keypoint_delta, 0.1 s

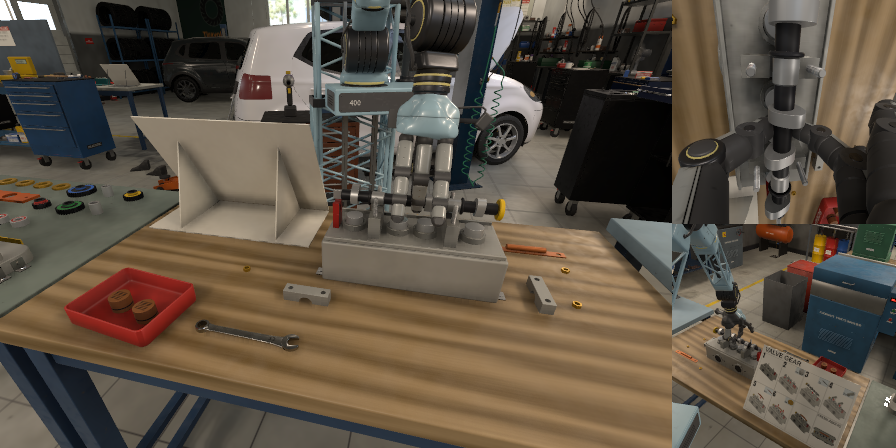R 148 236 542, -4 99 -17, -22 -17 -96, 14, tips 0 -21 175, 30 102 174, 0 16 177, -30 94 177. Base. Camera 394, 0 47 88, 100 0 0

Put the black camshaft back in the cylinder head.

R500504500497498487503503512t500521491i500506496m500471486r500500500 B500500500
